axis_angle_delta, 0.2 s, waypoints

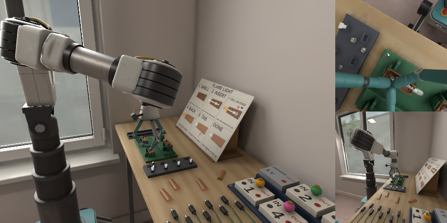R 404 -131 24, 1 -18 -98, 0 98 -18, 1, tips 0 -7 168, 6 5 167, -6 3 167. Base. Camera 169 -924 492, 34 88 -33, 93 -36 0

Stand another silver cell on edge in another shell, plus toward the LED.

position: 0.1 0.0 -0.5; rotation: -0.30 0.08 0.95 0.9; gripper: 0.0; thumb: 0.0 0.2 -0.1; index: 0.0 -0.2 0.0; middle: 0.0 0.0 0.0
base: 0.0 0.0 0.0
